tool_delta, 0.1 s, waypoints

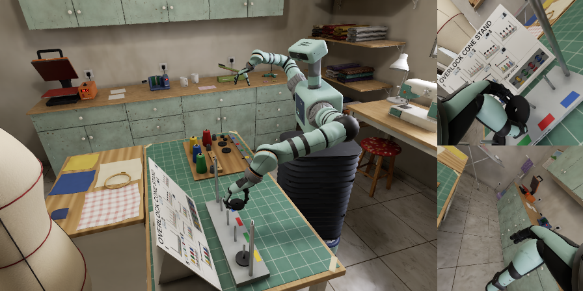R 141 466 1711, 0 100 0, -89 0 45, 81, tips 13 -10 103, 18 89 104, 3 90 105. L 41 617 691, 0 100 1, 96 0 29, 49, tips 12 -8 104, 20 -70 105, 5 -70 105. Base. Camera 1607, -2 48 88, 100 4 0

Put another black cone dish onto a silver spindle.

R500500500500500499500 L456479501500499500486t501488499i499506500m500505499 B501501500
